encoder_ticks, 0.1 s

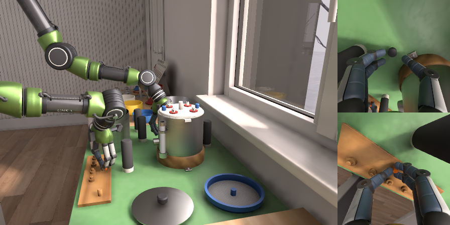R joints -19 -1 81 37 -96 66, 375 -53 30, 0 0 -100, 66 -75 0, 1, tips 0 -10 145, 12 10 146, -12 7 146. L joints -5 17 61 27 -46 137, 616 141 54, 0 0 -100, 83 -56 0, 34, tips 0 26 146, 12 -26 146, -12 -25 147. Torso joints 706. Base. Camera 450 -850 452, 18 94 -29, 98 -19 -1
1834,2031,2973,2463,955,2798,1,0,-10,145,12,10,146,-12,7,146,1995,2247,2745,2350,1528,3611,34,0,26,146,12,-26,146,-12,-25,147,706,0,0,2048

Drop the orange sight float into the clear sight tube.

1835,2031,2973,2463,955,2798,0,0,-7,144,12,6,145,-12,4,145,1993,2245,2744,2348,1535,3614,34,0,26,146,12,-26,147,-12,-24,147,706,0,0,2048
